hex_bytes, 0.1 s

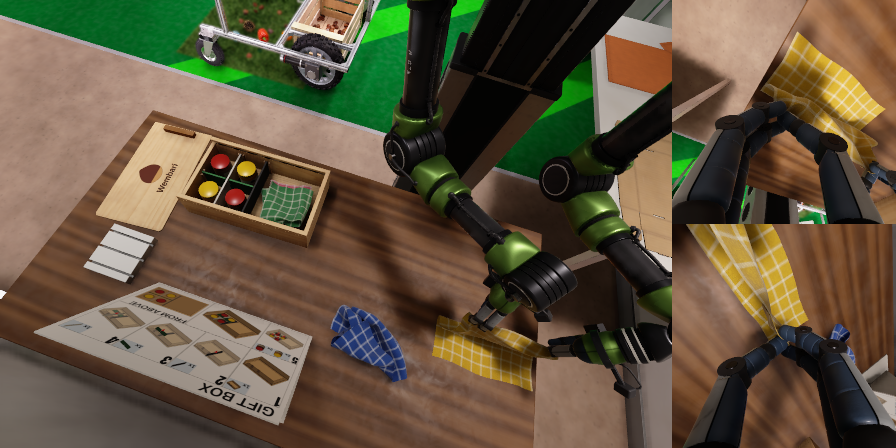R 374 693 89, -13 92 -36, -60 -36 -71, 0, tips 0 -4 145, 12 3 147, -12 2 146. L 538 693 28, -4 100 3, -98 -3 -18, 0, tips 0 1 145, 12 -6 146, -12 -3 146. Base. Camera 813, 6 91 41, 100 -7 0

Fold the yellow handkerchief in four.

7D67977DB7F27E7847FFF80080080080080080080080080079C7BA8057E78197AFFFF800800800800800800800800800800800800
